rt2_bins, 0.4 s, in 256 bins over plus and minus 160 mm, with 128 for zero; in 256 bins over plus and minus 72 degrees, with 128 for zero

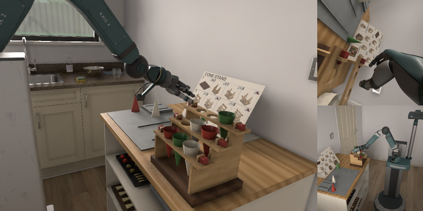R 39 -619 254, -55 -65 -52, 75 -66 4, 34, tips 15 13 125, 15 81 126, 7 43 74. Base. Camera -593 -130 473, 83 -47 -31, -48 -88 4

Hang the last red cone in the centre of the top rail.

0 196 124 106 153 107 124 164 128 128 128 128 128 128 128 128 128 128 128 128
